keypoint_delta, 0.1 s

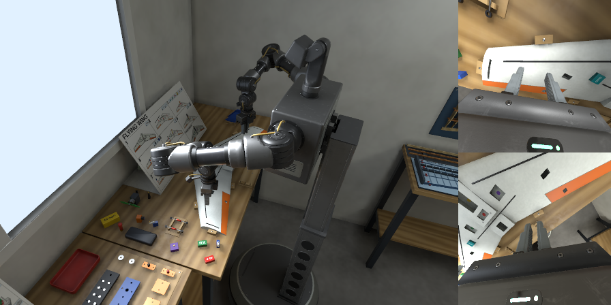R 130 945 1388, 0 100 0, 74 0 67, 12. L -54 1040 953, 0 100 1, 11 -1 99, 44. Base. Camera 1116, 3 62 78, 100 -4 0

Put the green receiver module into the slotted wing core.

R500500499500499500500499500 L497500445496500501504500500
